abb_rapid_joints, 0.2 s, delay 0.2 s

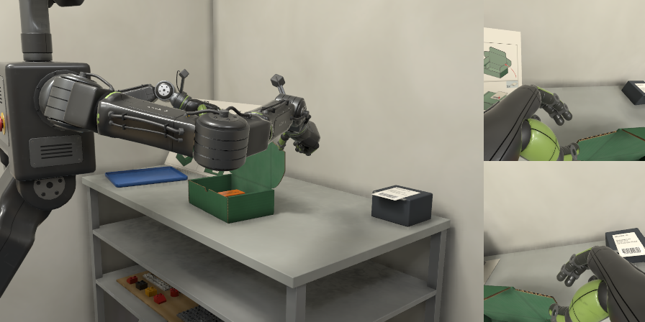R joints 71 58 -68 93 89 -37 53, 596 -189 209, 8 77 -64, 99 -11 -1, 33, tips 15 23 125, 23 71 126, 6 71 126, -10 41 66, -22 39 60. L joints 61 54 -53 91 85 -45 50, 602 192 209, 7 -76 -64, -99 -11 1, 33, tips 15 -23 125, 24 -70 126, 7 -71 125, -10 -41 66, -21 -39 59. Torso joints 432. Base. Camera -220 -1234 442, 53 83 -20, 84 -54 0
T_ROB_R: MoveAbsJ [70.8,57.7,-68.0,93.1,89.5,-37.3,53.0], vmax, fine, tool0;
T_ROB_R: g_MoveTo 32.7;
T_ROB_R: Set_thumb [15.3,23.1,124.8];
T_ROB_R: Set_index [23.4,70.8,125.5];
T_ROB_R: Set_middle [6.2,70.9,125.6];
T_ROB_R: Set_ring [-9.9,40.5,66.2];
T_ROB_R: Set_little [-21.7,39.0,60.0];
T_ROB_L: MoveAbsJ [61.3,53.7,-52.8,90.9,85.1,-45.2,50.2], vmax, fine, tool0;
T_ROB_L: g_MoveTo 32.6;
T_ROB_L: Set_thumb [14.9,-23.0,124.5];
T_ROB_L: Set_index [23.7,-70.3,125.6];
T_ROB_L: Set_middle [6.6,-70.8,125.3];
T_ROB_L: Set_ring [-9.8,-40.5,65.9];
T_ROB_L: Set_little [-21.5,-38.7,59.5];
Set_torso [432.3];
Set_base [0.0,0.0,0.0];

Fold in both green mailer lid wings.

T_ROB_R: MoveAbsJ [68.1,54.4,-70.1,94.5,79.3,-32.2,60.2], vmax, fine, tool0;
T_ROB_R: g_MoveTo 32.5;
T_ROB_R: Set_thumb [15.4,22.9,124.8];
T_ROB_R: Set_index [23.3,70.7,125.6];
T_ROB_R: Set_middle [6.0,70.9,125.2];
T_ROB_R: Set_ring [-10.7,40.2,65.8];
T_ROB_R: Set_little [-21.5,39.0,60.1];
T_ROB_L: MoveAbsJ [58.6,50.1,-54.9,92.2,77.0,-40.3,55.1], vmax, fine, tool0;
T_ROB_L: g_MoveTo 32.3;
T_ROB_L: Set_thumb [15.0,-22.9,124.5];
T_ROB_L: Set_middle [6.2,-70.4,125.3];
T_ROB_L: Set_ring [-9.8,-40.5,65.1];
T_ROB_L: Set_little [-21.4,-39.2,59.3];
Set_base [-0.2,0.1,0.0];
